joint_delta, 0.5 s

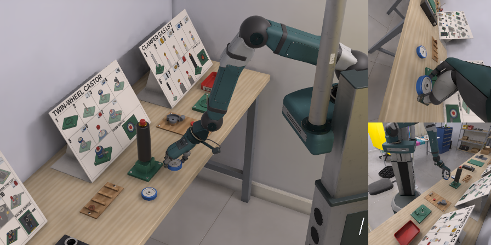R joints -73 62 103 -28 -35, 234 548 60, 38 7 -92, -18 98 0, 32, tips 15 13 124, 15 77 125, 6 44 68. Torso joints 782. Base. Camera -1292 923 1374, 78 -21 -59, -27 -96 -1

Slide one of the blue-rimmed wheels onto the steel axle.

R605410577516499485t500514499i501486498m500500495 B500500500
